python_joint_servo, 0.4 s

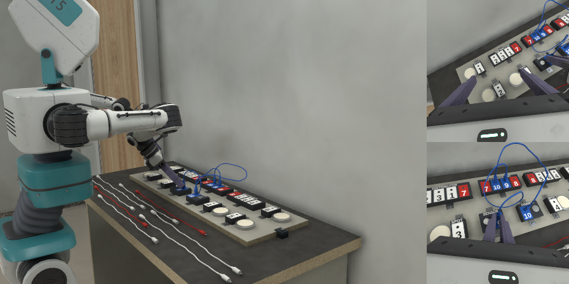R joints 88 -5 -110 86 56 -88 121, 513 28 59, 56 -24 -79, -40 -92 -1, 11. L joints 108 66 -116 114 75 -47 32, 540 258 144, 53 -23 -82, -39 -92 0, 128. Torso joints 357. Base. Camera -234 -1322 554, 55 81 -21, 83 -56 -3
right.servo_j([1.535, -0.095, -1.916, 1.493, 0.971, -1.542, 2.118])
right.gripper.move(0.011)
left.servo_j([1.880, 1.148, -2.029, 1.993, 1.302, -0.815, 0.561])
left.gripper.move(0.128)
torso.move(0.357)
base.move(0.000, 0.000, 0.000)

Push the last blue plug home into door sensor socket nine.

right.servo_j([1.560, -0.077, -1.906, 1.499, 1.027, -1.510, 2.086])
right.gripper.move(0.000)
left.servo_j([1.886, 1.148, -2.026, 1.993, 1.310, -0.821, 0.557])
torso.move(0.354)
